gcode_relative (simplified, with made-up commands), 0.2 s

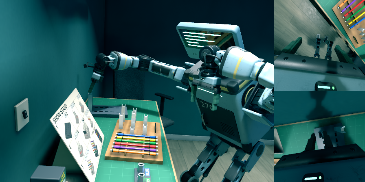R 613 -569 169, 31 -15 -94, -45 -89 0, 26. L 398 169 289, 0 0 -100, 0 -100 0, 110. Base. Camera 1175 856 601, -52 -81 -27, -85 52 6

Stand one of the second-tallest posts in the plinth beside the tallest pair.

T1 G91 G1 X-13.9 Y24.3 Z17.5 A0.0 B-0.1 C-1.0 S26.3
